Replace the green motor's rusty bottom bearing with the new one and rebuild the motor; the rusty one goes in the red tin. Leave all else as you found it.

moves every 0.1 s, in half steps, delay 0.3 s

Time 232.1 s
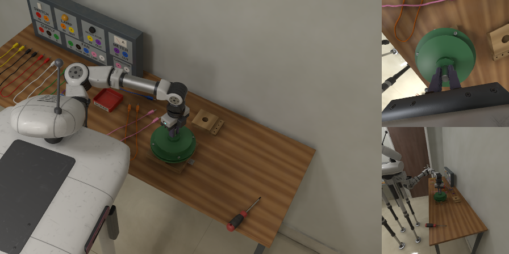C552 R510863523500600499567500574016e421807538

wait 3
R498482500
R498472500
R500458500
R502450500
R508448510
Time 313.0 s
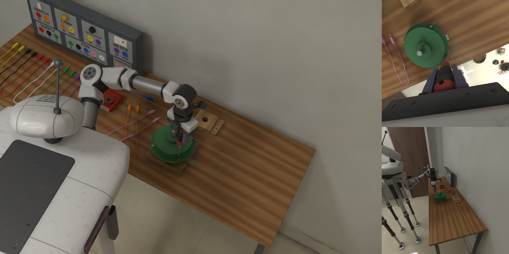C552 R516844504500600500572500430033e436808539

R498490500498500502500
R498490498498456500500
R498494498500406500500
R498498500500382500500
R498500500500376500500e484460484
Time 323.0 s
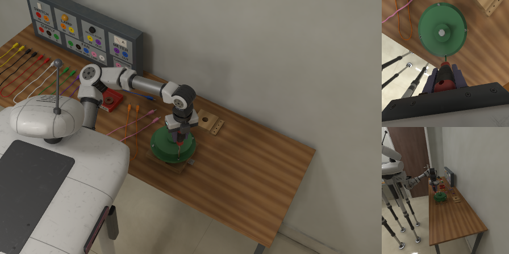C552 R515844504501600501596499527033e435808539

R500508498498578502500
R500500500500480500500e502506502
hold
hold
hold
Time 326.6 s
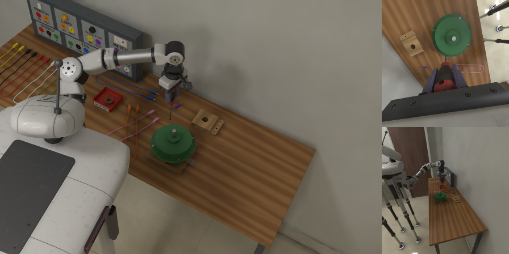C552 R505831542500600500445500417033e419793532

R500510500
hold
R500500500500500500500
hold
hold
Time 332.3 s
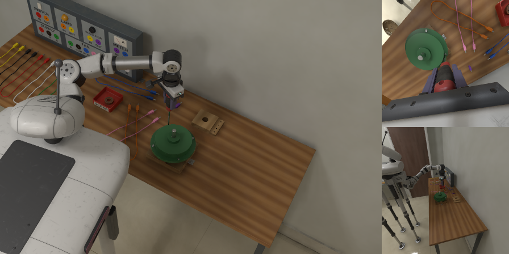C552 R504842543500600500432500574033e415799534

R502498500500374500500e500496498
R500500500500376500500e500502502
R500500502500376500500e500492496
R500500502500378500500e500502500
R500500502500394500500e500500500
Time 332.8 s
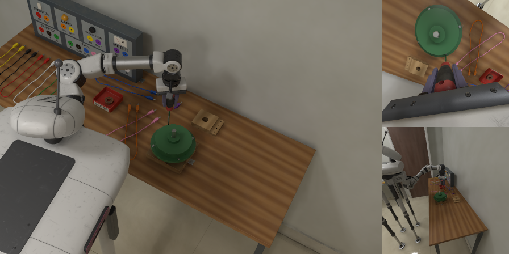C552 R504842543500600500404500471033e416799535

R500504500500418500500
R500512500500454500500
R500516500500488500500
R500512500500526500500
R500510500500560500500
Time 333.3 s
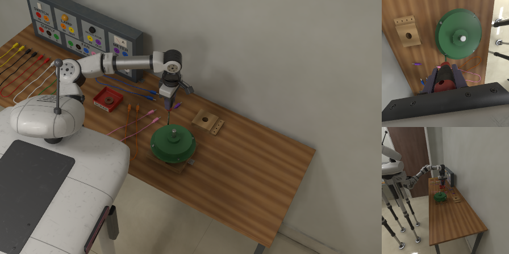C552 R504843543500600500464500407033e416798534

R500510500500592500500
R500510500500614500500
R500510500500624500500
R500510500500626500500
R500508500500626500500
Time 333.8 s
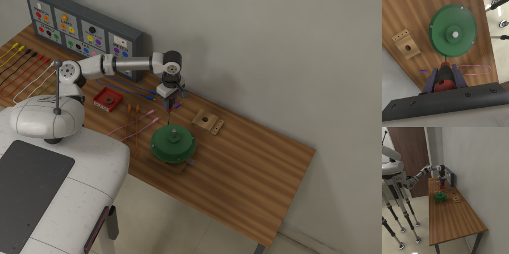C552 R504843543500600500427500432033e416801535

R500508502500626500500e498512504
R498508502500626500500e498508502
R498508502500626500500e494498498
R500508502500628500500e496504500
R500508502500628500500e496500500
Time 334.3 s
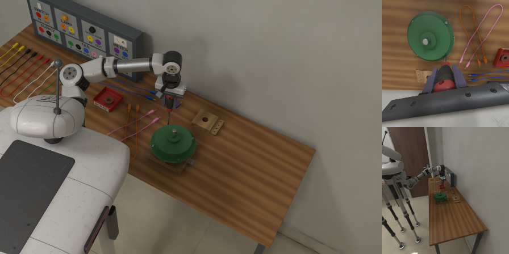C552 R504843543500600500406500535033e417808538

R500508502500626500500e496502500
R500508502500626500500e498508502
R500508502500626500500e494504500
R500508502498628500500e498506502
R500508502498626500500e496500500
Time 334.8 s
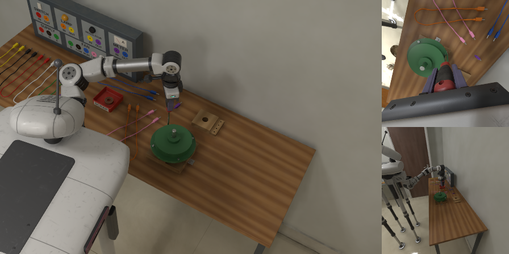C552 R503844543500600501490499599033e417808538

R502508502500626500500e500512504
R502508502500626500500e500500500
R502508502498628500500e502508502
R502508502498628500500e500500500
R502508500500620500500e500504502
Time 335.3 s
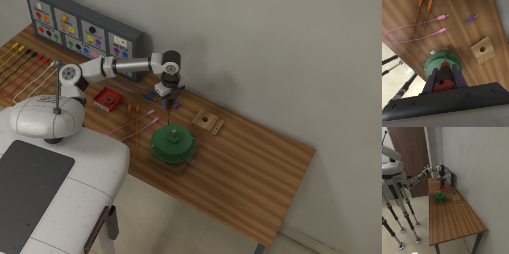C552 R503844543500600501585499553033e416808538

R500508500500576500500e500504502
R500508500500532500500
hold
hold
R500498500498504502500
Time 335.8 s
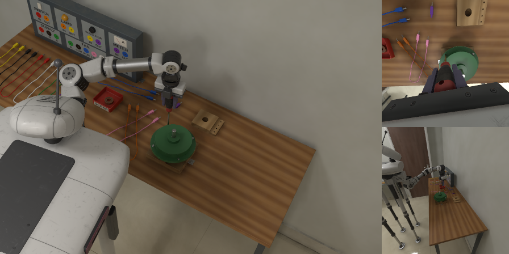C552 R504844544500600501595500468033e417808538

R500492500498500502500
R500490500500456500500
R498492498500408500500
R498498498500382500500
R500500500500376500500
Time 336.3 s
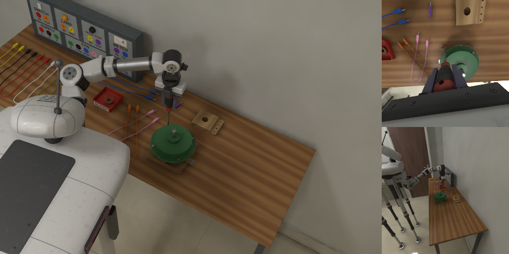C552 R504843544500600500595500469033e417808538

R500500500500374500500e496476488
R500498498500374500500e496486492
R500500498500376500500e498498498
R500500498500376500500e498496498
R500500498500376500500e498504502
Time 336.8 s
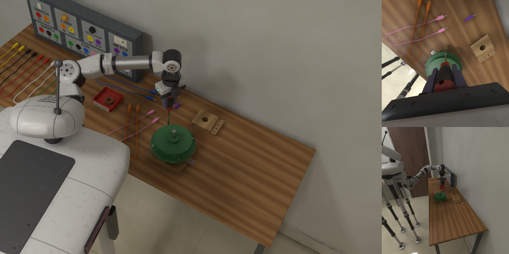C552 R504842543500600500573500568033e415800535

R500500500500374500500e498494498
R502500500500374500500e500502502
R502500498500376500500e500500500
R502500498500376500500e500506502
R500500500500374500500e500506502
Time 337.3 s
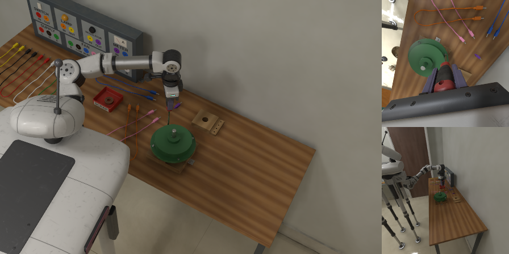C552 R504842543500600500471500596033e415799534

R502498500500374500500e500500500
R502498502500376500500e502498500
R502500502500376500500e502494498
R500500500500374500500e502504502
R500500500500374500500e500496498
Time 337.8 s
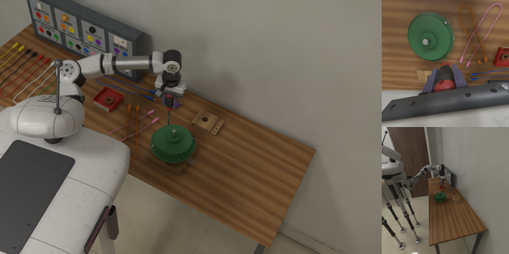C552 R504842543500600500401500515033e416800535

R502500500500378500500
R500502502500396500500e500494498
R500504502500420500500
R500512502498454500500e500508504
R500514500500486500500e498508502
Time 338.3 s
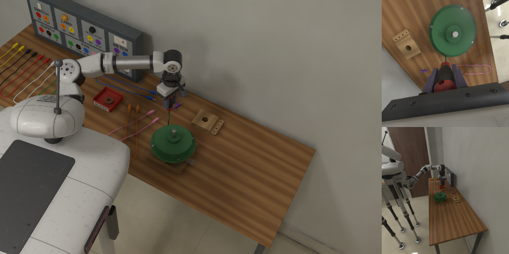C552 R504842543500600500441500419033e416797534

R500512500500526500500
R500510500500560500500
R500510500500592500500
R500510500500614500500
R500510500500624500500e502532514
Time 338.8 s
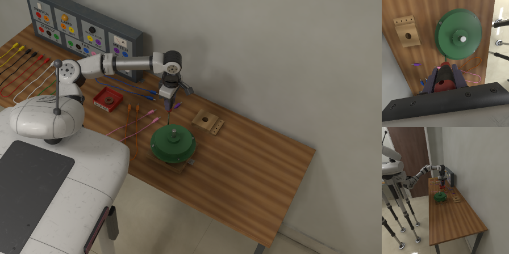C552 R504844543500600500454500411033e416799534

R498510500500626500500
R498510500500626500500
R498510500500626500500e498514504
R498508502500628500500e496510502
R498508502500628500500e494500498
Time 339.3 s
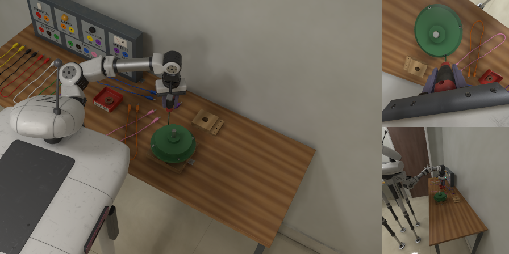C552 R504844543500600500400500491033e417806538

R500508502500626500500e498508502
R500508502500626500500e498502500
R500508502500626500500e498506502
R500508502500626500500e496500500
R500508502500628500500e496502500
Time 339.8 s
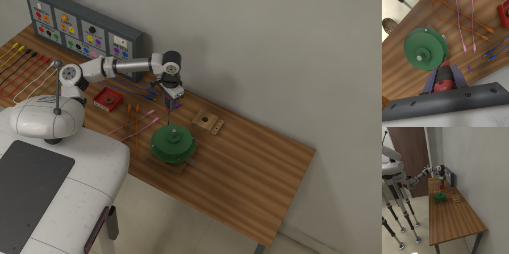C552 R504844543500600500448500585033e417808538

R500508502500628500500e498508502
R500508502498626500500e498502500
R500508502498626500500e500510504
R502508502500626500500e498502500
R502508500500628500500e500506502
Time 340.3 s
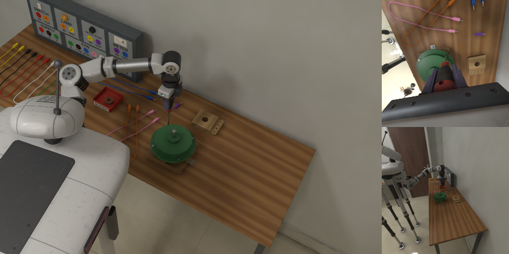C552 R503844543500600501554499584033e416808538

R502508502500628500500e500500500
R502508502500620500500e500504502
R500508502498576500500e502506502
R500508500500532500500
hold
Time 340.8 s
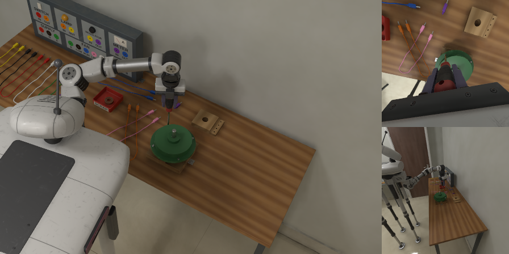C552 R504844544500600500599500489033e417808538

hold
R500498500498504502500
R500492500498500502500
R500490500500456500500
R498492498500408500500
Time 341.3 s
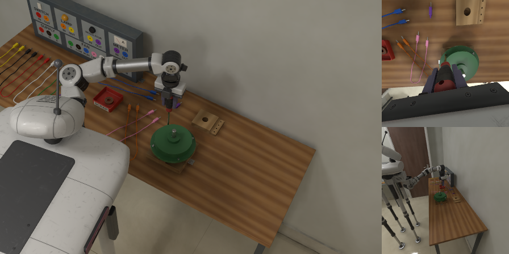C552 R504844544500600500594500467033e417809538

R498498500500382500500
R500500500500376500500
R500500500500374500500e494468486
R498498498500374500500e496484492
R500500498500376500500e498502500
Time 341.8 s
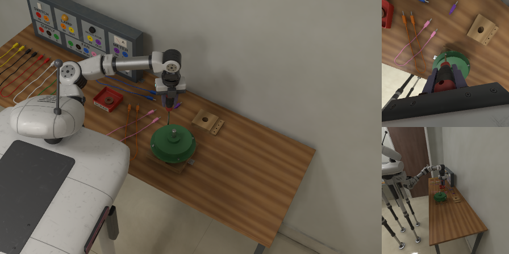C552 R504843544500600500596500529033e416803536

R500500498500376500500e498502500
R502500498500376500500e500506504
R500500498500374500500e498496498
R502500498500374500500e500502500
R502498500500374500500e500498498
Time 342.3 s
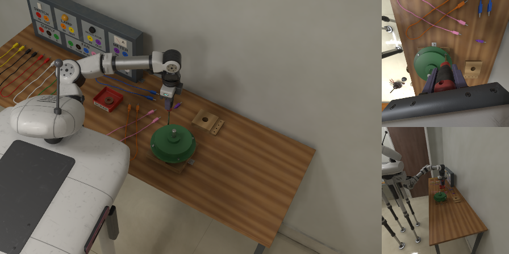C552 R503842543500600500515500599033e415799534

R502498500500376500500e500502502
R500500500500376500500e500496498
R502500500500376500500e500500500
R502500500500374500500e502504502
R502500500500374500500e502498500
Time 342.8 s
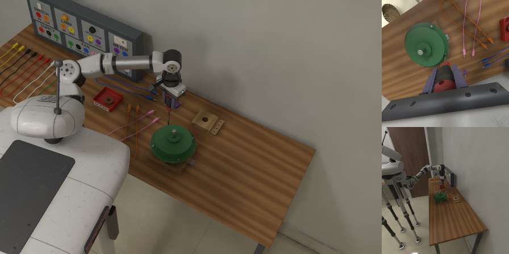C552 R504842543500600500418500557033e415799534

R500500500500376500500e500500500
R500500502500376500500e500496498
R500500502500378500500e500486494
R500502502500394500500e500496498
R500504500500418500500e500504502
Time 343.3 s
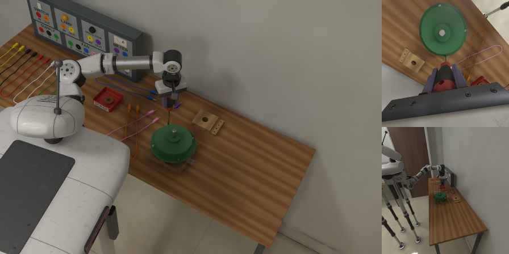C552 R504842543500600500413500451033e416799534

R500512500498454500500
R500514500500488500500
R500512500500526500500
R500510500500560500500
R500510500500592500500
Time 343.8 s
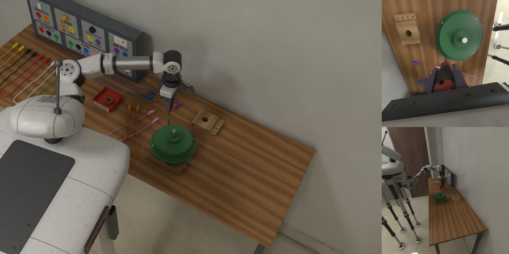C552 R504844543500600500466500406033e416799534

R500510500500614500500
R500510500500624500500e502530512
R500510500500626500500e502532512
R498510500500626500500e502534512
R498508502500626500500e498516506
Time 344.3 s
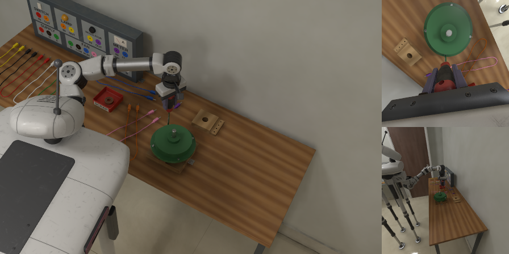C552 R504844543500600500414500450033e416804537

R498508502498626500500e498514504
R500508502500628500500e496502500
R500508500500628500500e498506502
R500508502500626500500e496502500
R500508502500626500500e494504500
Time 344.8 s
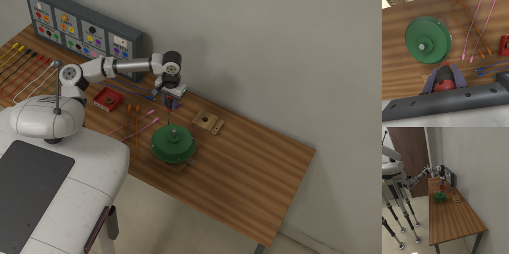C552 R504844543500600500416500555033e417808538

R500508502498626500500e494498498
R500508502500628500500e496502500
R500508502500628500500e500512504
R500508502498626500500e498506502
R500508502498626500500e500510504
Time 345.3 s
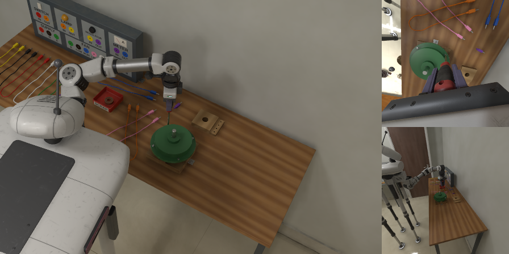C552 R503844543500600500512500599033e417808538

R500508502500626500500e498500500
R502508502500628500500e500506502
R502508502500628500500e500496498
R502508502500618502500e502502500
R502508500500576500500e502506502
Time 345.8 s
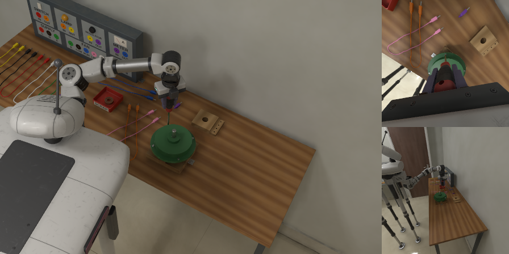C552 R503844543500600501594499533033e416808538

R500508500500532500500
hold
hold
R500498502498506502500
R500492502498500502500
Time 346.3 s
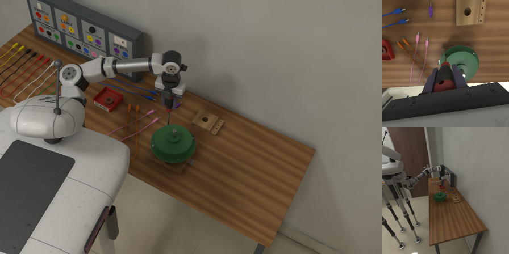C552 R504844543500600501594500467033e417808538

R500490500500456500500
R498494498500406500500
R498498498500382500500
R500500500500376500500
R500500498500376500500e494470486
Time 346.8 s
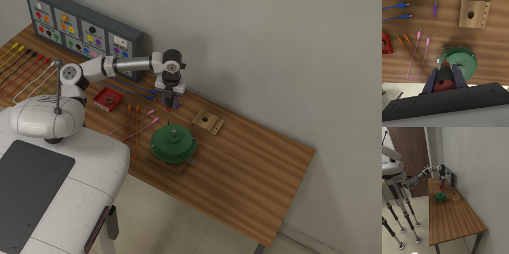C552 R504843544500600500599500486033e417807538

R498498498500376500500e496484492
R500500498500376500500e498502500
R500500498500374500500e500500500
R502500498500374500500e498500500
R500498500500374500500e498494498
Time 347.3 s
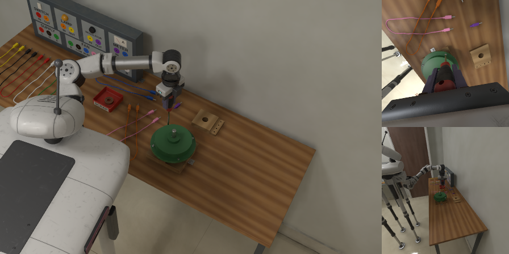C552 R503843543500600500557500582033e415799534

R500500500500376500500e500504502
R502500500500376500500e502504502
R502500498500376500500e502504502
R502498500500374500500e500496498
R502500500500374500500e500500500
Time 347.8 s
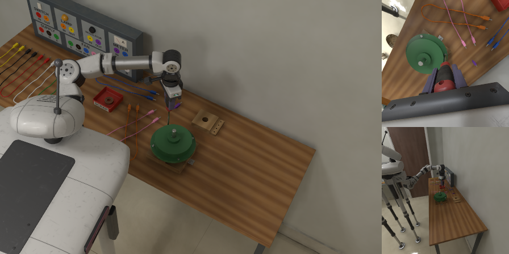C552 R503843543500600500451500587033e415799534

R502500500500374500500e502504502
R502500500500376500500e502500500
R500500502500376500500e502498500
R500498502500374500500e500494498
R500500502500378500500
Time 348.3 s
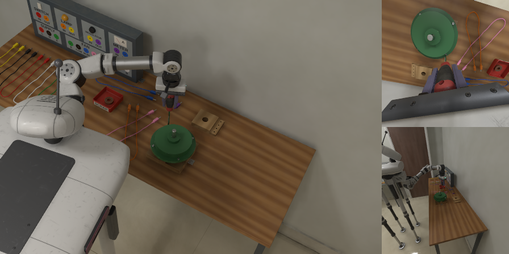C552 R504843543500600500400500493033e416800535

R500502500500396500500e500488494
R500504500500418500500e500506502
R500512500498454500500
R500514500498488500500
R500512500500526500500
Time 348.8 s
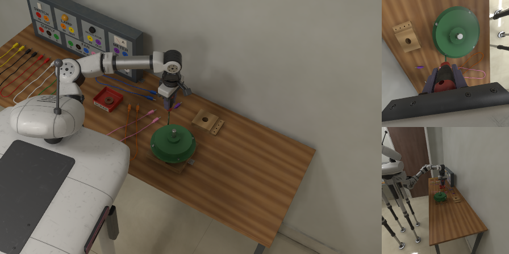C552 R504843543500600500454500411033e415797534

R500510500500560500500
R500510500500592500500
R500510500500614500500
R500510500500624500500
R500510500500626500500
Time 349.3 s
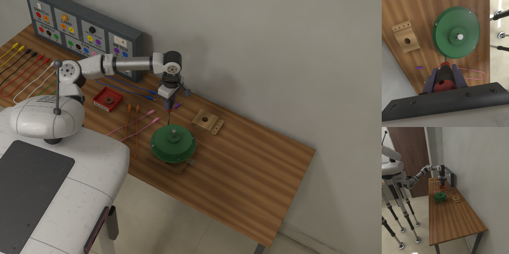C552 R504844543500600500442500419033e416800535

R498510500500626500500e500528510
R498510500500626500500e496508502
R498508502500626500500e496512504
R498508502500628500500e496502500
R500508502500628500500e496508502
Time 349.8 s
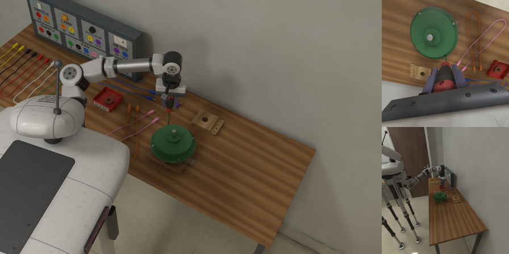C552 R504844543500600500401500514033e417808538

R500508502500626500500e494498498
R500508502500626500500e498502500
R500508502498626500500e496502500
R500508502500628500500e498506502
R500508502500628500500e498508502
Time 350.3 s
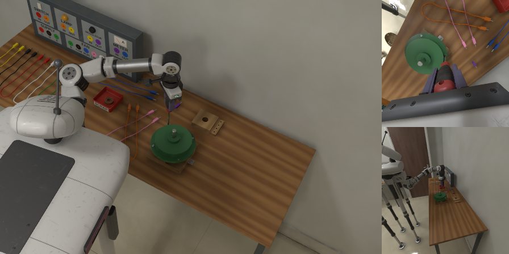C552 R504844543500600500468499595033e417808538

R500508502500626500500e498504500
R500508502498626500500e500512504
R500508502498626500500e498500500
R502508502500628500500e500504502
R502508500500626500500e500494498
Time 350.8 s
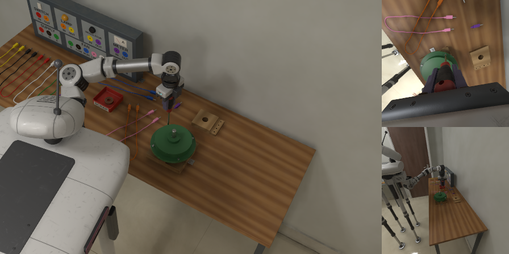C552 R503844543500600501571499571033e416808538

R502508500500618502500e504504502
R500508500500578500500e502508502
R500508502
R500508502498508500500
hold
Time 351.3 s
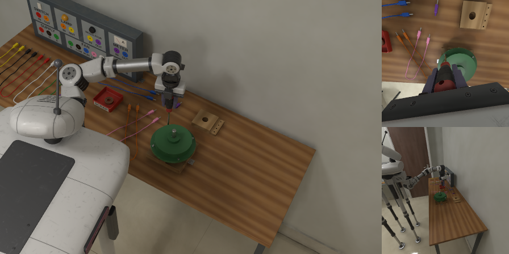C552 R504844543500600501596500473033e417808538

hold
R500498500500504500500
R500492500500498500500
R500490500500456500500
R498494498500408500500
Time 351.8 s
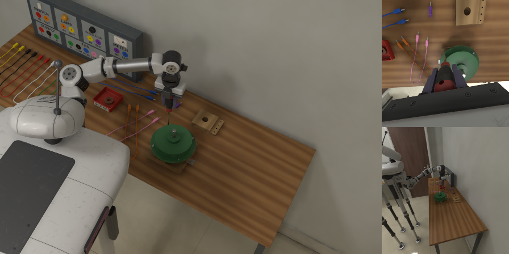C552 R504844544500600500594500467033e417809538

R498498498500382500500
R498500500498376500500
R500500500498376500500e496468486
R500498498500376500500e498482492
R500500498500374500500e500502502
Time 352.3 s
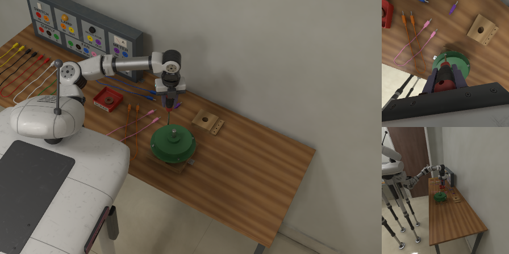C552 R504843543500600500596500529033e416803536

R500500498500374500500e498500500
R500500498500376500500e500500500
R500498498500376500500e500494496
R502500498500374500500e502504502
R502500500500374500500e502494498
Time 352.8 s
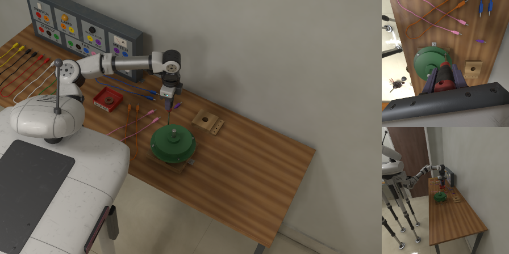C552 R504843543500600500515500599033e415800535

R502500500500376500500e502502502
R500498500500376500500e502500500
R502500500500376500500e502504502
R502500502500374500500e502496498
R502500500500374500500e502498500
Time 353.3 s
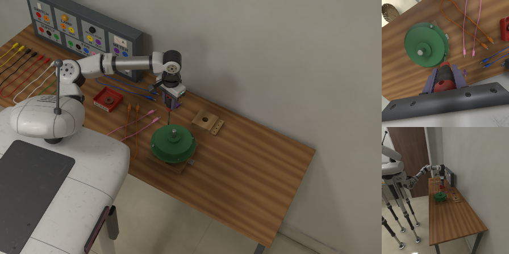C552 R504843543500600500418500557033e415799534

R500500500500374500500e500504502
R500500500500376500500e500500500
R500500502498378500500
R500500502500394500500e500488494
R500504502500418500500e500506504
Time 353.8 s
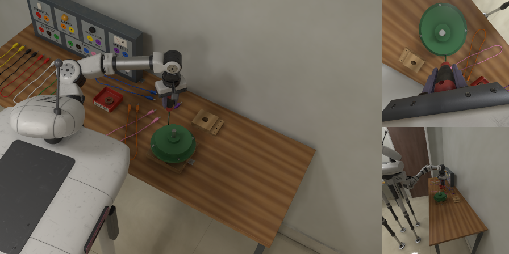C552 R504843543500600500413500451033e416799535

R500512500500454500500
R500516500500488500500
R500512500500528500500
R500510500500560500500
R500510500500592500500
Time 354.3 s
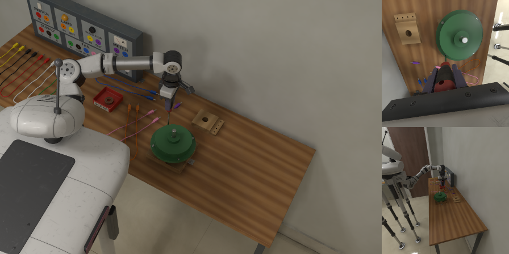C552 R504844543500600500466500406033e415798534

R500510500500614500500
R500510500500624500500
R500510500500626500500
R500510500500626500500e500530510
R498510502498626500500e498510502
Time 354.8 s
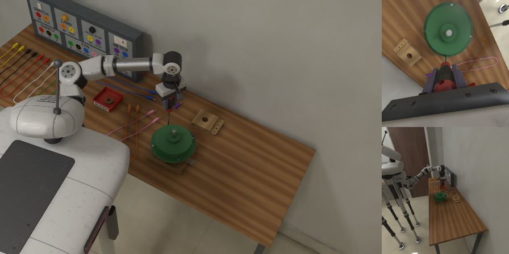C552 R504844543500600500414500450033e416803537

R498508502498626500500e498514504
R498508500500626500500e494502500
R500508500500628500500e498506502
R500508502500628500500e494496498
R500508502498626500500e496504500
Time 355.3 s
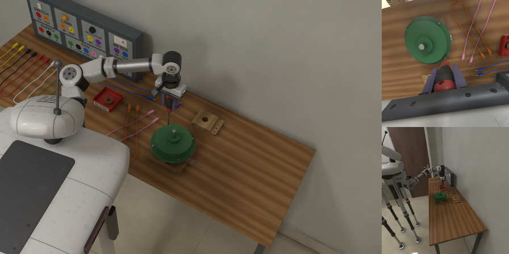C552 R504844543500600500416500555033e417809538

R500508502498626500500e496502500
R500508502500628500500e498506502
R500508502500628500500e498508502
R500508502500626500500e496504500
R500508502498626500500e500512504
